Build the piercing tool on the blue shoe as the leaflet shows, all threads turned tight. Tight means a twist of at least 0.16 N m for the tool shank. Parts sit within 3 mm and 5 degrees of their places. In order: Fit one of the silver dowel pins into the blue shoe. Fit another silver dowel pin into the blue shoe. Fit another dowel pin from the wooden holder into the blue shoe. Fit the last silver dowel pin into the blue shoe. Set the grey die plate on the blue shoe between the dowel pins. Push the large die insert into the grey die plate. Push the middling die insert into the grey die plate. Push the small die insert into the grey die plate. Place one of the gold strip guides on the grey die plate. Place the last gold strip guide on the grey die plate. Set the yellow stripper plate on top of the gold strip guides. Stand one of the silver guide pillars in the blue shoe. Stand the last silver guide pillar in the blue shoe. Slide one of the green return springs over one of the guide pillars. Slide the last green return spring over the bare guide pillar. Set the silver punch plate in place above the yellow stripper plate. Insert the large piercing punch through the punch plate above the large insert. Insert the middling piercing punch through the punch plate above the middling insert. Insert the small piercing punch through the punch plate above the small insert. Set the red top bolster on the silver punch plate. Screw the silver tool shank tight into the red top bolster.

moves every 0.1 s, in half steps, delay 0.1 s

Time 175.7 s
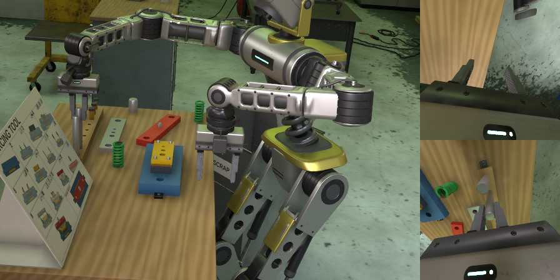C523 R419678699501600500400501499019e461620757 L518676610500600500600500501068e586614586

R532442503
R559452507
R583470510
R597486512
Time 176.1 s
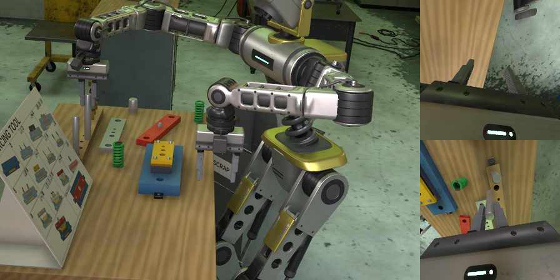C523 R427668700500600500400500499019e461614762 L518676610500600500600500501068e586615586

R603494514
R604496512500500500500
R606496514
R606496514
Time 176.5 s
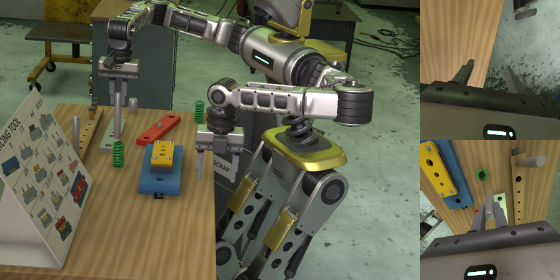C523 R449667703500600500400500499019e463612773 L518676610500600500600500501068e586615586

R605496511e506488519
R605498511e505488511
R598502511e504488505
R583508510
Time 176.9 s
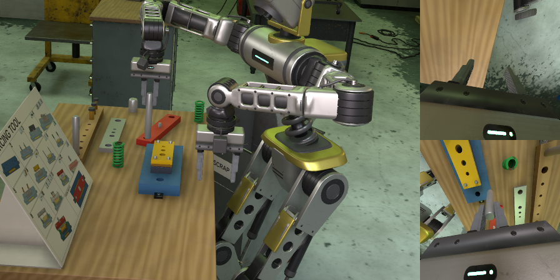C523 R471666706500600500400500498019e464610777 L518676609500600500600500501068e586614586

R554522507
R528532502
R509530501
R503516500
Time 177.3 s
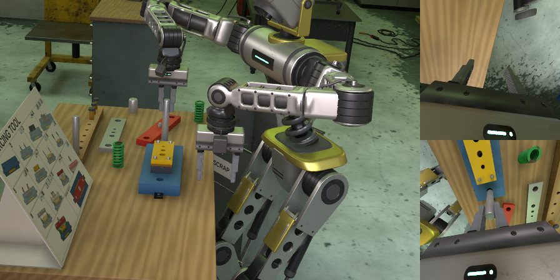C523 R481672707500600500400500499019e464611777 L518676610500600500600500501068e586614586

R500506500
R500502500
hold
hold
